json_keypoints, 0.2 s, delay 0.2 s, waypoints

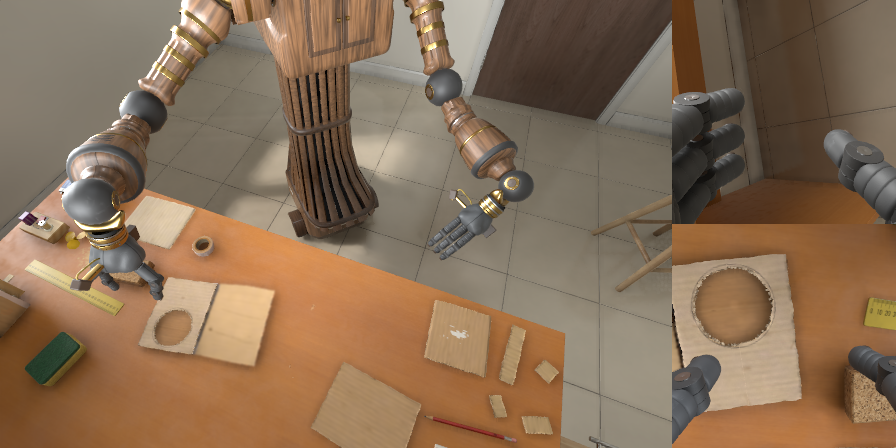R 553 -650 882, 19 -21 -96, -56 -83 7, 79, tips 0 -49 145, 23 100 131, 0 47 147, -23 103 129. L 665 64 728, 3 -71 -70, -34 65 -68, 49, tips 0 34 145, 23 -32 146, 0 -32 146, -23 -32 146. Camera 982 -355 1545, -51 19 -84, 39 92 -3
{"right": {"points": [530.6, -625.1, 997.0, 581.1, -609.3, 878.5, 525.8, -690.8, 885.2], "thumb": [0.0, -48.9, 145.1], "index": [23.0, 100.3, 131.2], "middle": [0.0, 47.5, 146.7], "ring": [-23.0, 102.8, 129.1]}, "left": {"points": [662.1, 150.0, 812.1, 653.6, 86.9, 704.7, 676.6, 42.1, 751.2], "thumb": [0.0, 34.2, 144.8], "index": [23.0, -32.0, 146.4], "middle": [0.0, -32.0, 146.4], "ring": [-23.0, -32.0, 146.4]}}

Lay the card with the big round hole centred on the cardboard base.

{"right": {"points": [529.8, -626.4, 996.5, 580.3, -610.8, 878.0, 524.8, -692.0, 884.7], "thumb": [0.0, -49.2, 144.6], "index": [23.0, 103.5, 128.1], "middle": [0.0, 47.4, 146.7], "ring": [-23.0, 102.7, 129.2]}, "left": {"points": [660.7, 148.4, 811.1, 652.6, 85.1, 703.8, 675.7, 40.5, 750.2], "thumb": [0.0, 34.6, 144.8], "index": [23.0, -32.5, 146.2], "middle": [0.0, -32.5, 146.2], "ring": [-23.0, -32.5, 146.2]}}
